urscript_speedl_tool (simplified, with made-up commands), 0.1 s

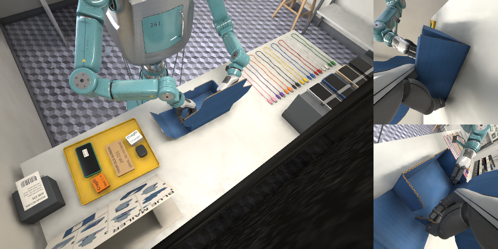R 41 836 500, -4 94 -33, 85 20 49, 11, tips 16 34 125, 21 59 126, 4 59 125. L 239 870 613, 21 79 -57, 81 19 56, 4, tips 14 -35 124, 21 -53 124, 4 -55 126. Base. Camera 890, 5 87 50, 100 -6 0

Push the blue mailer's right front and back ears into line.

right: speedl(in_tool([0.001, 0.014, -0.001, 0.00, -0.04, 0.03]), a=5)
right: rq_move(251)
right: set_thumb([-0.005, 0.014, 0.000])
right: set_index([0.000, -0.020, 0.000])
right: set_middle([0.000, -0.015, 0.000])
left: speedl(in_tool([0.000, 0.000, 0.000, 0.00, 0.00, 0.00]), a=5)
left: rq_move(255)
left: set_thumb([0.000, 0.000, 0.000])
left: set_index([0.004, -0.007, 0.011])
left: set_middle([0.000, 0.000, 0.000])
set_base([0.000, 0.000, 0.00])
